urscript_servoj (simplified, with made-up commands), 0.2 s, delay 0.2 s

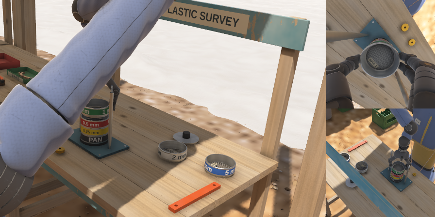R joints 131 5 -113 102 -63 36 57, 661 146 153, 0 0 -100, -64 77 0, 96, tips 0 -62 177, 15 55 178, -15 58 178. Torso joints 468. Base. Camera -196 -837 652, 74 58 -36, 64 -76 9
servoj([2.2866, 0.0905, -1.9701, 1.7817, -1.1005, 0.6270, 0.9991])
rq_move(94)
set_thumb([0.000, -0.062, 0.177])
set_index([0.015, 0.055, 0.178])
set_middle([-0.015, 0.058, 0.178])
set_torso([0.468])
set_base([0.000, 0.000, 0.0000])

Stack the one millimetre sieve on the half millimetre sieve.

servoj([2.2759, 0.0923, -1.9712, 1.7902, -1.0968, 0.6126, 1.0053])
rq_move(119)
set_thumb([0.000, -0.051, 0.176])
set_index([0.015, 0.044, 0.178])
set_middle([-0.015, 0.051, 0.178])
set_base([0.000, 0.000, 0.0001])
